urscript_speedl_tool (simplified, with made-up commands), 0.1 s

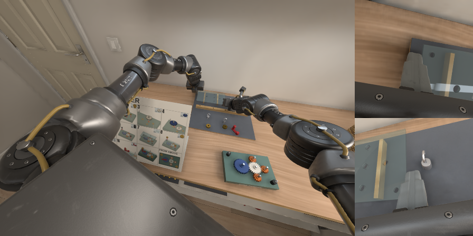R 329 524 591, 5 63 77, 99 9 -13, 0. L 140 524 707, 25 87 42, 95 -12 -30, 0. Base. Head 33 49. Camera 1390, 0 75 66, 100 0 0

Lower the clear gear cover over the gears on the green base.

right: speedl(in_tool([-0.001, -0.021, 0.006, 0.00, 0.00, 0.00]), a=5)
right: rq_move(255)
left: speedl(in_tool([0.000, 0.021, 0.003, 0.00, 0.00, 0.00]), a=5)
left: rq_move(254)
set_base([0.000, 0.000, 0.00])
set_head([0.00, 0.00])
